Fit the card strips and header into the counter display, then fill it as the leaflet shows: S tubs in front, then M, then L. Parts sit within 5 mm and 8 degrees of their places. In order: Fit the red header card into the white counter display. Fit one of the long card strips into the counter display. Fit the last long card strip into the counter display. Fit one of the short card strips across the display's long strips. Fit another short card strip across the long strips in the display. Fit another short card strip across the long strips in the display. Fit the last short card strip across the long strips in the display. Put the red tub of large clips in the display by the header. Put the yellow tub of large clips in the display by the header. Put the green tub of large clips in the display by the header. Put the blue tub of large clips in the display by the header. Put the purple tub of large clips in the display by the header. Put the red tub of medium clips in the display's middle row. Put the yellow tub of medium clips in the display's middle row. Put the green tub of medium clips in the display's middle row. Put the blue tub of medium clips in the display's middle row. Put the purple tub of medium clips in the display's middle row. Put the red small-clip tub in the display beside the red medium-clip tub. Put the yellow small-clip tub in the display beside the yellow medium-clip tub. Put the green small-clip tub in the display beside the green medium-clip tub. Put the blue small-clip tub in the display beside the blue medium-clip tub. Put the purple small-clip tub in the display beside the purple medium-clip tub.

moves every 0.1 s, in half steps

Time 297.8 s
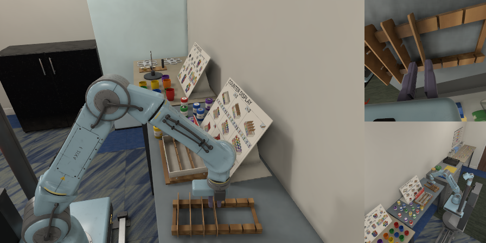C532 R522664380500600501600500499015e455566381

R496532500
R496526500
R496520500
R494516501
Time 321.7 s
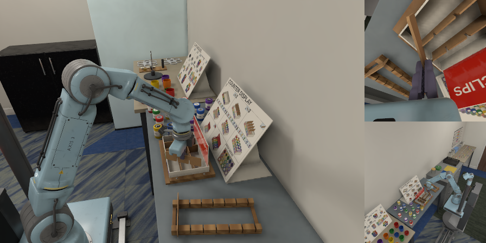C532 R495655430500600501536499593002e438559391

R496508554500466500500
R498508552500464500500
R498508552500464500500
R498508552500464500500
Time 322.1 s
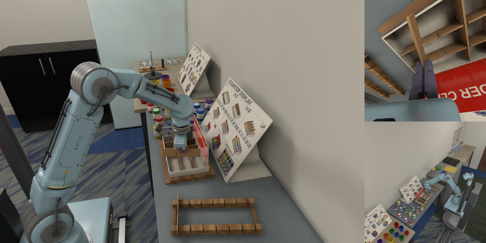C532 R494657444500600501506499600002e441563396

R500510550500464500500
R501510542500470500500
R504512531500476500500
R506508517502484500500
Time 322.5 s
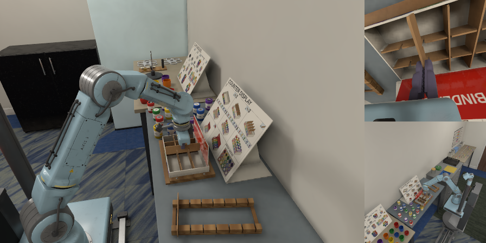C532 R494659451500600501486499599002e444567401

R503504506
hold
hold
hold
R502508500
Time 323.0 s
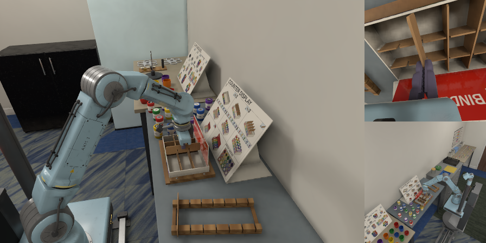C532 R494659452500600501484499599002e445567401

R502514500
R502518500498500500500
R500518500
R500522500
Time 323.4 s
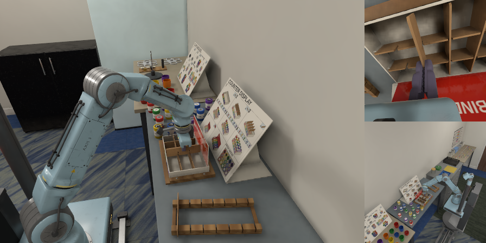C532 R495663452500600500483499599002e446569403

R500528500
R500530500
R500528500
R500522500
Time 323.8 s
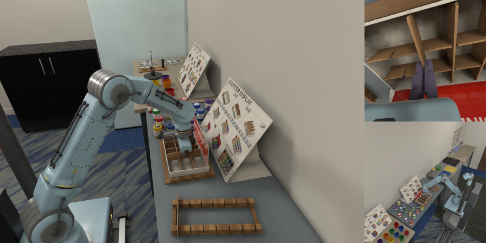C532 R495669452500600501484499599002e448571404

R500518500
hold
R500502500
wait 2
R500500500500500500510
R500500500500500500509
hold
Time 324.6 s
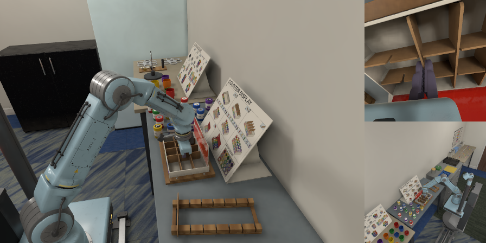C532 R495671452500600500484499599002e449572405

hold
hold
hold
R500496500
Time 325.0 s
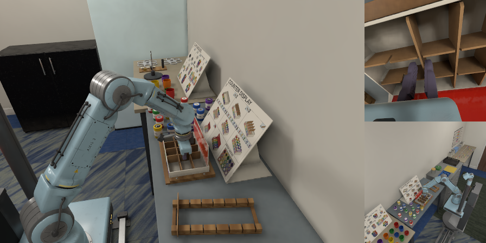C532 R495671452500600500484499599015e449572405

R500482502
R500468504500502500500
R498464498500514500500
R499470490500528500500
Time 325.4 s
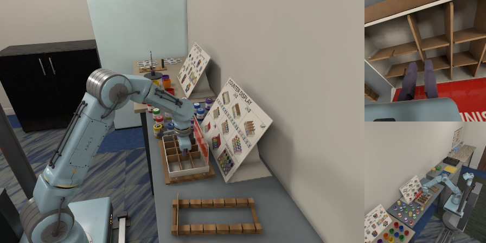C532 R495665452500600501488499599015e447569404

R500478482500534500500
R499486476500536500500
R498490468500538500500
R498490464500538500500
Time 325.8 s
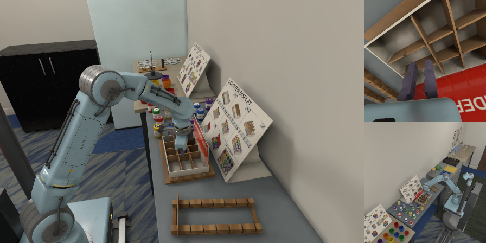C532 R494662447500600500515500599015e443566401

R499492460500536500500
R497494455500536500500
R497494453500536500500
R496496451500536500500
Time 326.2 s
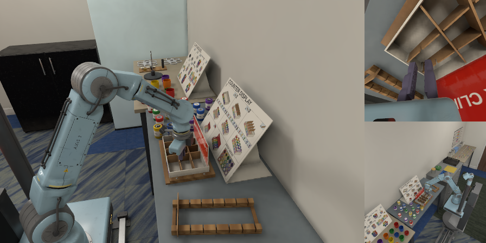C532 R494660438500600501542500591015e440563398

R496498447500538500500
R496498445500538500500
R495498443500536500500
R495500441500536500500
